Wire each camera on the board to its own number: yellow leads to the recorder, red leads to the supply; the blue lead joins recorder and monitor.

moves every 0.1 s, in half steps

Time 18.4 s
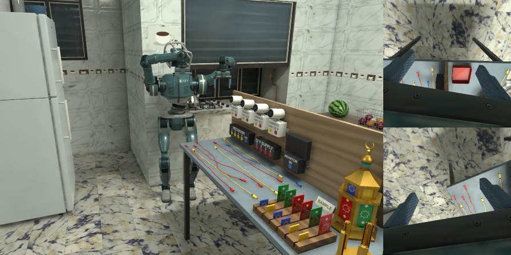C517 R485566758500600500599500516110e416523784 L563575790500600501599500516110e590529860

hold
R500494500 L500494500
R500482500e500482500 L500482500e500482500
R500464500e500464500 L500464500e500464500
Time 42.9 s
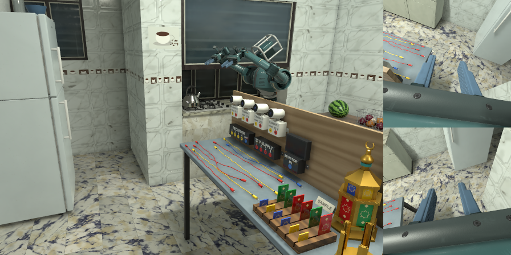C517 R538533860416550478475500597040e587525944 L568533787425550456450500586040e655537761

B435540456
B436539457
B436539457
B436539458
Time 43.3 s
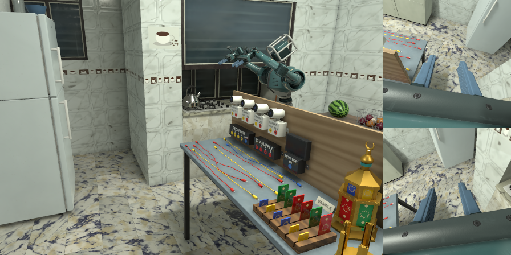C517 R569533874414550489488500599040e629525951 L589533797420550466461500592040e672537761

B438538459
B439537459
B441536460
B441535461
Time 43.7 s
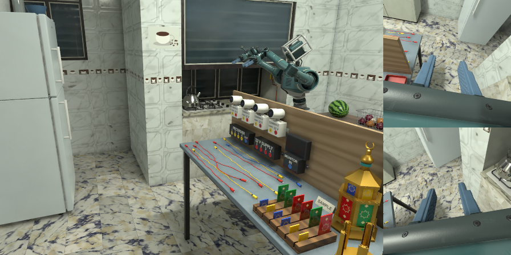C517 R600533883413550500500500600040e669525952 L610533805417550476473500596040e688537758

B443534462
B445533463
B446533464
B447532465
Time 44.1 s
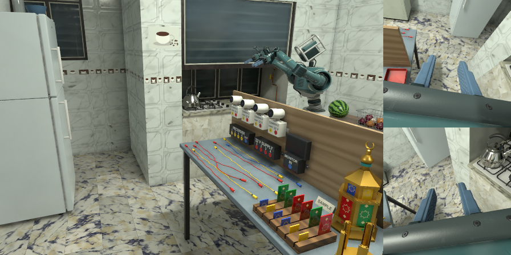C517 R628533888414550510512500599040e705525948 L630533809415550486484500599040e702537754

B450530467
B452528468
B454527470
B457526471
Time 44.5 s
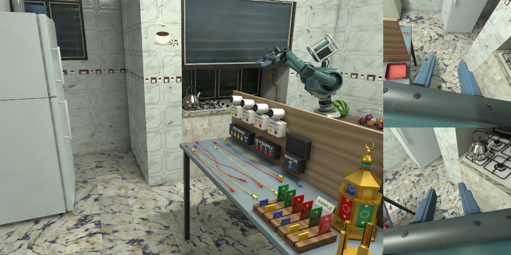C517 R654533889415550518521500598040e736525942 L648533811414550494494500600040e714537749

B459525473
B462523475
B464521476
B467519478
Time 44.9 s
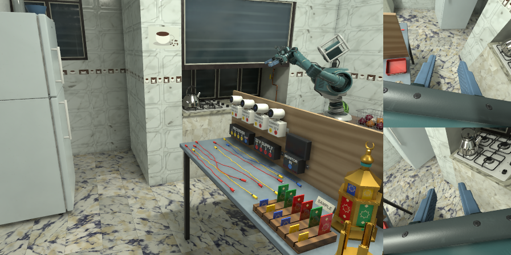C517 R674533888417550525529500596040e760525935 L662533811413550501501500600040e723537744

B469517480
B472516481
B474515483
B478513485
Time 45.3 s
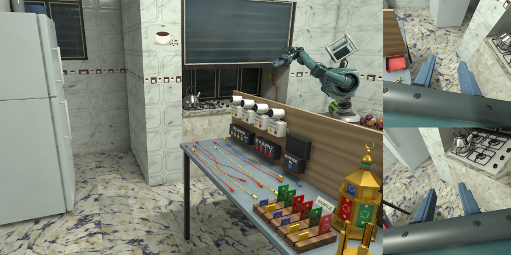C517 R689533887418550530534500594040e777525929 L673533810414550506507500600040e730537740

B481511488
B484509490
B486507491
B490506493
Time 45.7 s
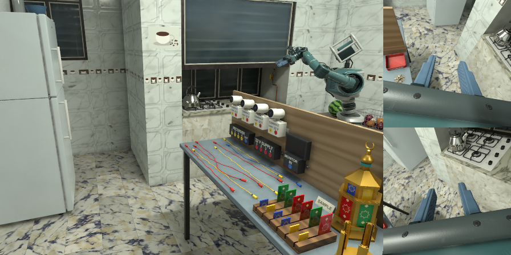C517 R698533886419550532537500593040e787525925 L679533810414550509510500599040e733537738

B493504495
B496502498
B499501500
B501504504
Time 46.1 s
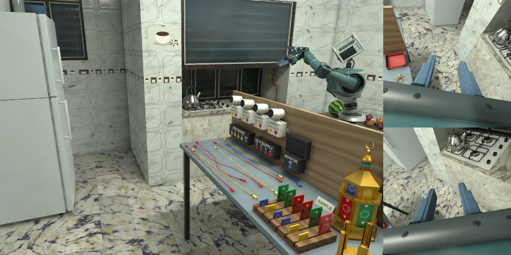C517 R700533886420550533538500592040e790525924 L680533809414550510511500599040e734537737

B501508508
B500512514
B500516518
B501520522
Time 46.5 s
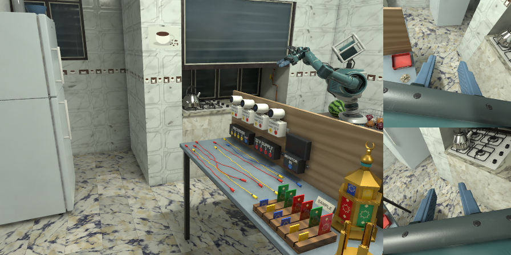C517 R696533876418550530535500594040e784525917 L679533799414550506508500600040e736537729

B502523526
B502527531
B501530534
B501532536
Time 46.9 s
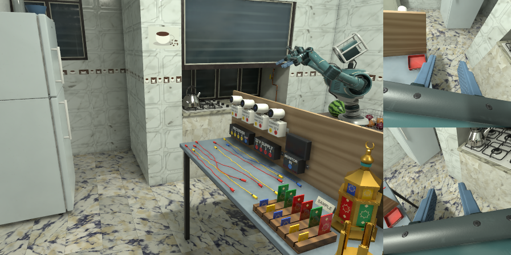C517 R687533853416550523526500597040e771525902 L677533775413550499499500600040e740537710

B502534539
B502536541
B501537542
B501538543
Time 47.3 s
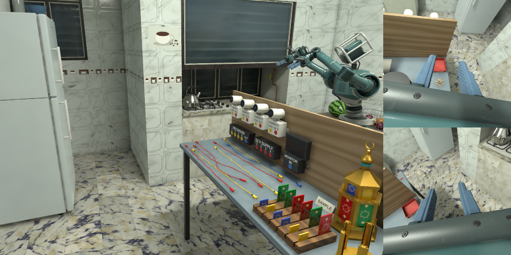C517 R679533820414550512514500599040e757525879 L678533742414550488487500599040e749537685

B502538544
B502538543
B502538543
B501537542
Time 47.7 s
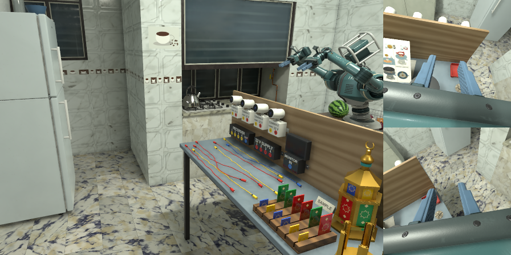C517 R675533785413550501501500600040e744525853 L685533707416550477474500597040e762537659

B501535540
B501533537
B502531535
B502527531
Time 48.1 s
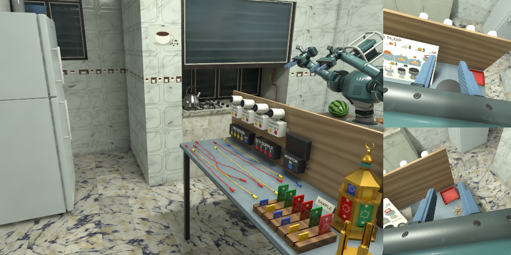C517 R675533753414550491490500599040e736525829 L694533676420550468463500593040e776537638

B502524528
B501521524
B501518520
B501514515
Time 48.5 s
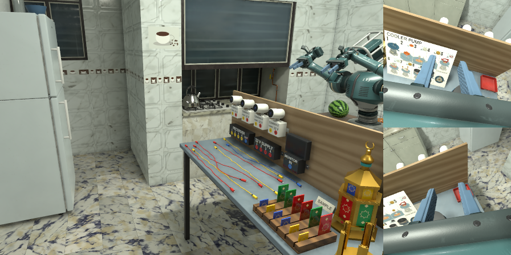C517 R677533732415550485482500598040e732525813 L702533657422550462456500590040e786537626

B501509511
B500505506
hold
hold
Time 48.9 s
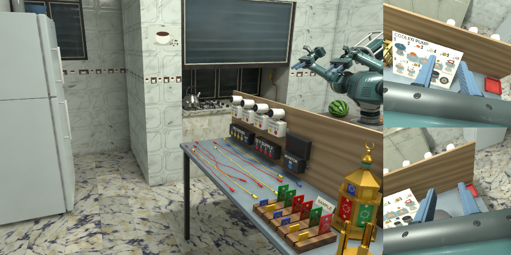C517 R678533727415550483480500598040e732525808 L704533652423550460454500589040e790537622

hold
hold
hold
hold
hold
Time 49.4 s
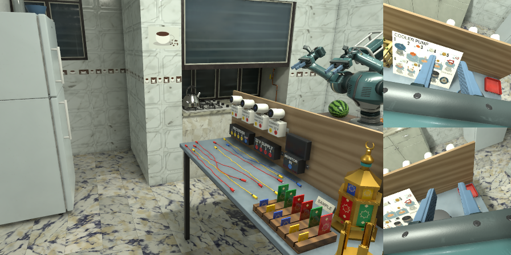C517 R678533727415550483480500598040e732525808 L704533653423550460454500589040e789537623

R511510506500504500500 L514510502500496500500
R524522514500508498500 L531522506500490500497
R545542525500514498500 L555544510502480498500
R564560533500520498500 L577562515503470496500e512482498
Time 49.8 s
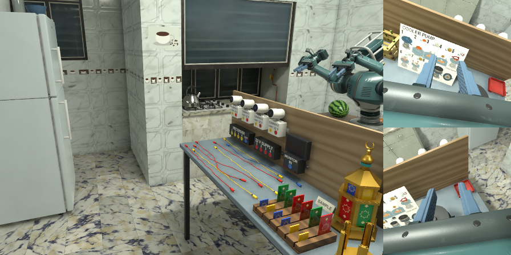C517 R685539731414550489488500599040e732526810 L713540654428551453445500584037e790538622

R571576540501526496500 L589576515503466496500e522460501
R573586543501528496497e498502498 L592584509503462496497e521450509
R569594542501528496500e507482493 L588594504503460496500e512450518
R563600541501530494500e517460482 L583600500503460496500e504450527
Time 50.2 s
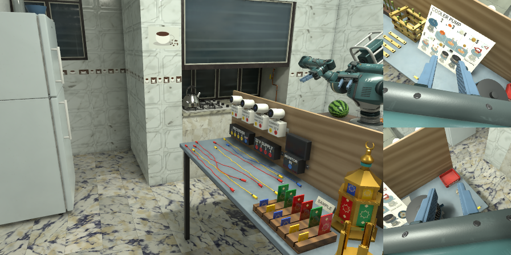C517 R700558740415552506508501600037e732525810 L732559656444552436424500565034e794529623

R555604542501530494500e521450469 L576606495505460497500e495454534
R545608539501530494500e517456454 L568610489505460497496e484460540
R533612537499530494500e495488447 L557614482505460497500e475468547
R521616535499530496500e471528447 L546618476504460499500e465482548
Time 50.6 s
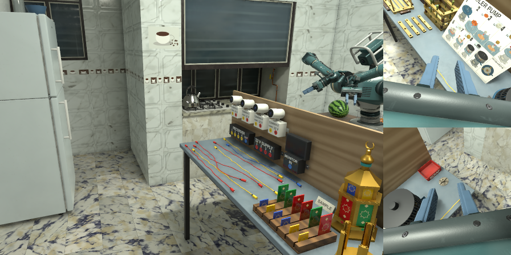C517 R710581748420555524529500596037e735518801 L746583653466555424409501541030e791520632

R510618530499528496497e458554452 L531618470504462499500e455516530
R498618526499526496500e460564456 L521618465506464499497e452552507
R489618521499526496500e461572460 L510620459506466499500
R483616518497526495496e466576467 L502618458504466501500
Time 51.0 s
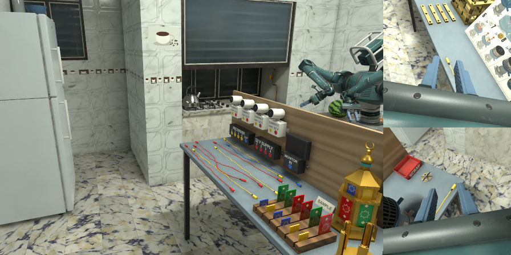C517 R709607753428557539548500588037e726531791 L750608645488558419401500515027e781529635

R475616517497526495500e472580472 L490614456504464501500
R468614514497526495500e480578471 L480610457504462501496
R459612506497528495497e484578471 L468608453506462501500
R449604501496528497500 L458602452506462501500
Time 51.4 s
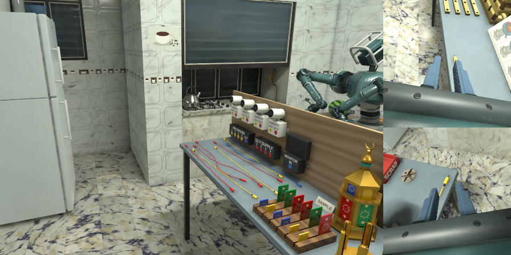C517 R701631756439560552565500576031e721548784 L745632635511560421401500486023e774547635

R444592496496526497500 L448588454504466501500
R444580494496524497500e498540488 L443574460504470501500e484588514
R455556492498516498500e501546478 L454550471504478503500e492570511
R471532492500510500500e502534486 L471530480502486502500e497540510
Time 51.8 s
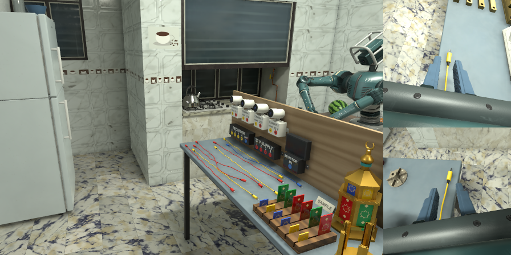C517 R691646755449561560576500565031e720562779 L735647627528561426406500465023e770565638

R486514496 L483512492502494502500e495516509
R496502497498500500500
hold
hold
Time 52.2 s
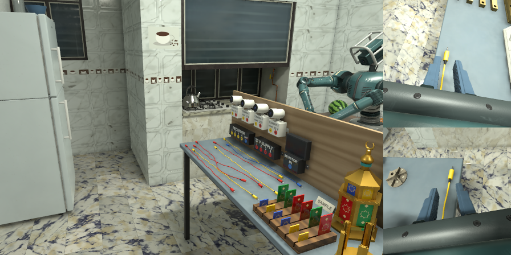C517 R690647754449561560577500564031e720564778 L734647627528562427407500464023e770567639

R494504511e498508516 L501504494
R488510527500498500500e497516534 L504514484500502500500
R475518545e497522550 L508526473e514522484
R464526554500498500500e500528555 L511534465500504500500e517528480
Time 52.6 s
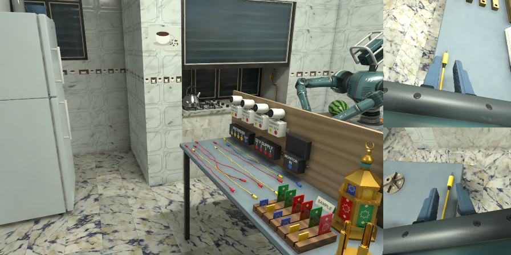C517 R686650761449562560576500565031e720566784 L735651623528562426406500465023e771569637

R467538548e502534543 L513544465e516534484
R475540531e505534525 L508540471e514532490
R486536516e504534513 L504534482e511532495
R493528507e505528507 L503526490e508526497
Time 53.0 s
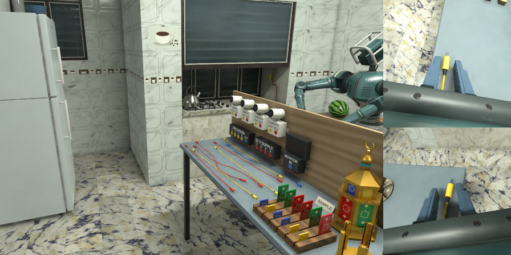C517 R681658767449562560576500565031e721574790 L737659617527562426406500466023e774576635

R498516502e503516505 L500516498
R500510500e502508500 L500508500
L500504502
hold
hold
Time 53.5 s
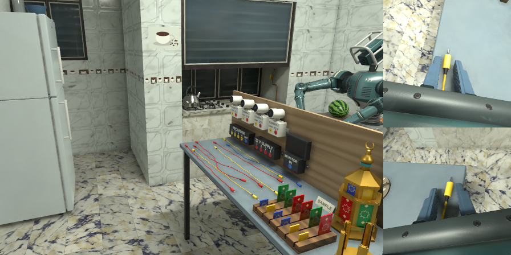C517 R681660767448562560576500566031e721577790 L737661617527562426406500466023e774578635

R500504500 L500502500
R500508500500500500469 L500504500500500500477
hold
hold
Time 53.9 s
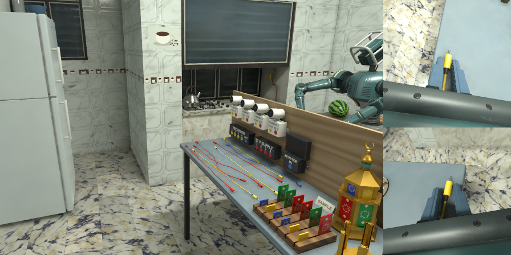C517 R681661768448561560576500565018e721577790 L737661618527561426406500466012e774579635

hold
hold
hold
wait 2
R500500500500500500513
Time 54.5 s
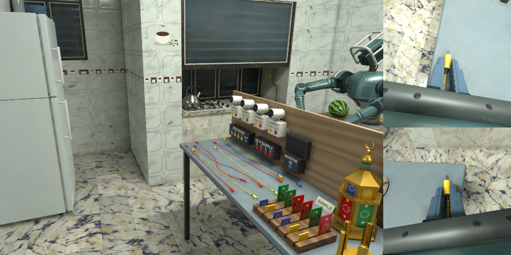C517 R681661768448562560576500566011e721577790 L737661617527561426406500466011e774579636

hold
hold
hold
R498498502
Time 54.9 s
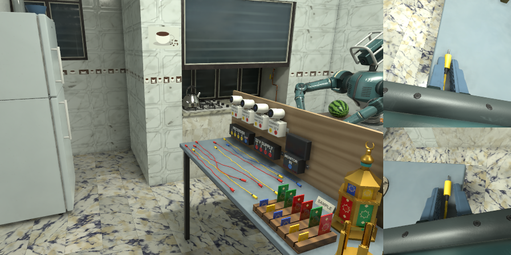C517 R682661768448562560576500566024e721577790 L737661617527561426406500466011e774579636

R495494503
R493496503
R493504503
R495506503
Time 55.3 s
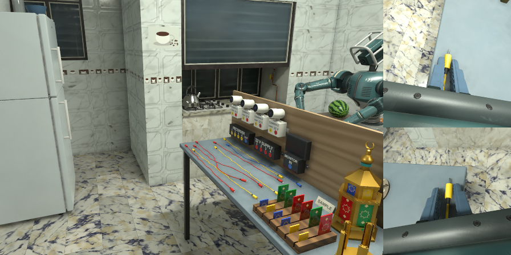C517 R680661769448562560576500565024e721577791 L737661617527561426406500466011e774579636

hold
R500502502
R500502500500500500476
hold
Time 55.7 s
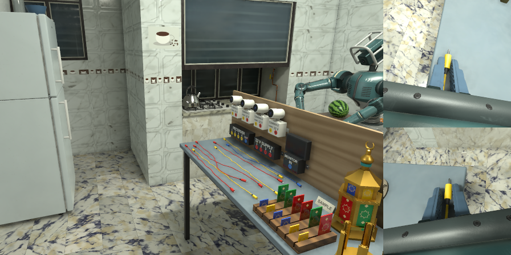C517 R680661769448562559576500566016e721577791 L737661617527561426406500466011e774579636

hold
R500500500
hold
hold
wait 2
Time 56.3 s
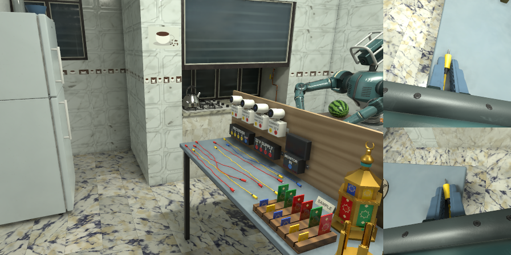C517 R680661769448562559576500566011e721577791 L737661617527561426406500466011e774579636

R512490502500498500500 L509494505502504500500
R526476502500494500500 L520480513502510500500
R548452505500490500500 L539452526500516500500
R564430507500488500500 L551430538500522500500
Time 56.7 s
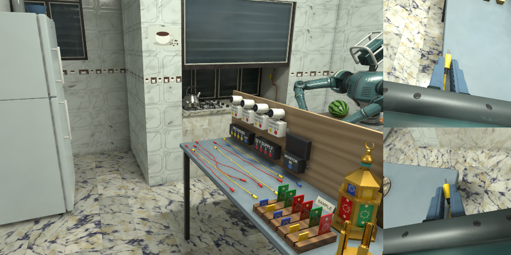C517 R688653769445562556572500570011e721573795 L743654622520562424403500475011e777573630

R566410507500488500500e500440544 L555410538500524500500
R558396506502488500500e501432538 L552398534498522500500
R548386505502488500500 L542388528498518500500
R538382501502490500500 L533382525498516498500e531424478
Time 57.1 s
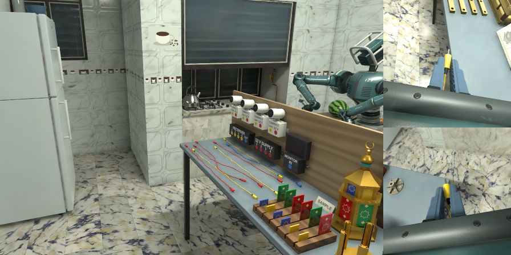C517 R700631770440562551565501576011e721559805 L753632629507562422400499491011e785558622

R527380498502492498500 L521378521498516498500
R519380493500492498500e517426525 L512376518498516498500e534422491
R516376490500492500500e524408516 L506374517500516500500e534406501
R514376488502492500500e534392505 L502376516500516500500e537394511
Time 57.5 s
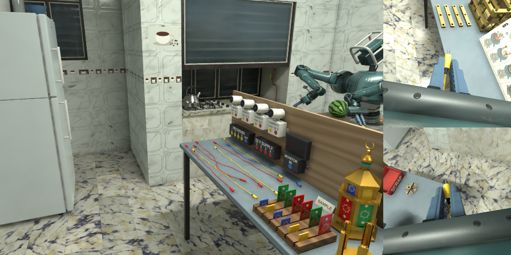C517 R704604769437562547560500580011e725543810 L755605633496562422400500504011e792540619

R510378487502490500500e542394506 L500376516498514500500e544398518
R508378485500490500500e549404511 L498376516498514500500e551400523
R504378484500492500500e553416513 L494376515500516500500e556416520
R500376484500492500500e557422512 L488376512500516498500e559426523
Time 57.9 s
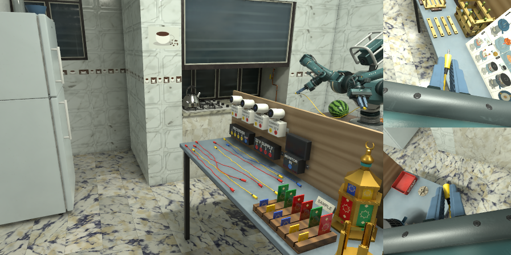C517 R705578765434562543554500584011e735522813 L754578636487562423401500516011e803519624

R495378479500490500500e553438512 L483378508500516498500e559436525
R489380478500490502500e554440506 L477378509500516500500e552450519
R479380477500490502500e549448499 L469378506498518502500e538466514
R471382474500490500500e533464493 L462382499498518500500e527476512
